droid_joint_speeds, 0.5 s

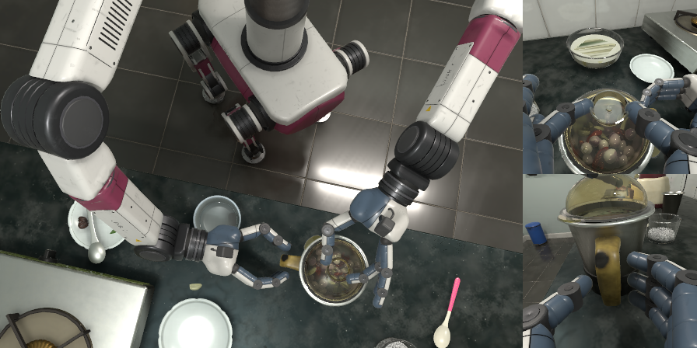R joints 93 53 20 79 -109 61 109, 573 -353 77, 67 72 -19, 73 -68 0, 36, tips 0 -28 145, 23 26 146, 0 26 146, -23 26 146. L joints 80 -6 81 55 104 14 -112, 636 -278 177, 34 -83 -44, -93 -38 -1, 33, tips 0 25 144, 23 -78 145, 0 -25 147, -23 -78 145. Torso joints 262. Camera 578 -401 947, -19 12 -98, 54 84 0

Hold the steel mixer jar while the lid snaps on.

[0.00, 0.00, 0.00, 0.00, 0.00, 0.00, 0.00, 0.72, 0.000, 0.000, 0.000, 0.000, 0.000, 0.000, 0.000, 0.000, 0.000, 0.000, 0.000, 0.000, -0.01, -0.01, 0.01, -0.02, 0.01, 0.01, -0.03, 0.86, 0.000, -0.025, -0.013, 0.000, 0.000, 0.000, 0.000, 0.033, -0.021, 0.000, 0.000, 0.000, 0.000]
